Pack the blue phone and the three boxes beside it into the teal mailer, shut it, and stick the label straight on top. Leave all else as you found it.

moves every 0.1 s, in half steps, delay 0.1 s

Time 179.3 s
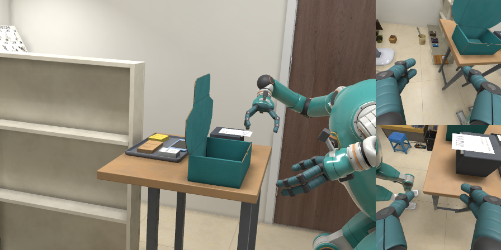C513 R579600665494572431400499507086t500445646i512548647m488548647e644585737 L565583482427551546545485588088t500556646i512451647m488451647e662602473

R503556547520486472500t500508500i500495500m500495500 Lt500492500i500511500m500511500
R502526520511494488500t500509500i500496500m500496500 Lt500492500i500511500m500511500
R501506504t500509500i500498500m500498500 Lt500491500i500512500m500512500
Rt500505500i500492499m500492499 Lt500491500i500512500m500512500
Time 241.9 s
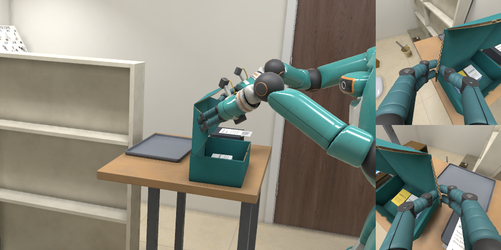C513 R532567601422557475470500595000t500492644i512508646m488508646e625548670 L517566535440557556569501572000t500508645i512492646m488492646e606564460

R497500451i500491497m500493498 L519500544i500509496m500507497
R491502454 L513500546i500509497m500505498
R493502466t500510495i500490496m500498499 L507502534m500503499
R496504480499496498500m500495498 Lt500489495m500505498
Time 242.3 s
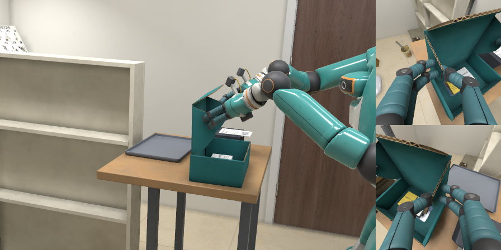C513 R532566594421557477472500596002t500490646i512513647m488505645e622549665 L520566541439557556568501573002t500509646i512486648m488494645e605566464

hold
hold
R518518484499494503500t500509496i500486496m500495498 L521518508503506501500t500491495i500515495
R536532480496494508500t500508496 L539532502508506504500t500491496m500505498
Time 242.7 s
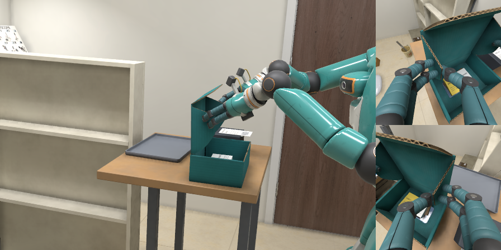C513 R532566593421557478473500596003t500490645i512515647m488506646e623550664 L520566542438556555567501574004t500509646i512484648m488493646e607567464

R544542481497496509500i500486496m500496498e533546506 L546540498508506506500t500492496i500515495
R539546485497500509500t500507497i500486496e534546502 L541542497508506506500i500514496m500504499
R534550489497506509500e535552493 L534546495508506506500
R533554491496510508500i500487496 L529552493508506506500t500493497
